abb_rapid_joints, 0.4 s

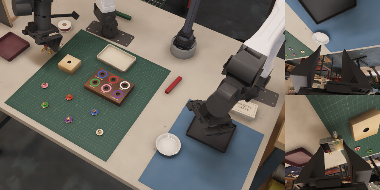R joints -33 -9 128 46 81 -16, 275 -421 51, 31 -1 -95, 26 96 8, 49. L joints 11 2 100 58 79 -26, 378 225 130, 28 -25 -92, 63 78 -2, 56. Camera 930 248 963, -55 -24 -80, -46 89 5
T_ROB_R: MoveAbsJ [-33.0,-9.0,128.0,45.7,80.6,-16.1], vmax, fine, tool0;
T_ROB_R: g_MoveTo 49.3;
T_ROB_L: MoveAbsJ [10.7,2.2,100.0,58.3,78.7,-26.3], vmax, fine, tool0;
T_ROB_L: g_MoveTo 55.7;

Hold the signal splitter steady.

T_ROB_R: MoveAbsJ [-23.9,-14.8,128.1,49.8,75.5,-19.9], vmax, fine, tool0;
T_ROB_R: g_MoveTo 44.4;
T_ROB_L: MoveAbsJ [13.6,-4.7,106.5,52.0,73.2,-35.3], vmax, fine, tool0;
T_ROB_L: g_MoveTo 50.7;
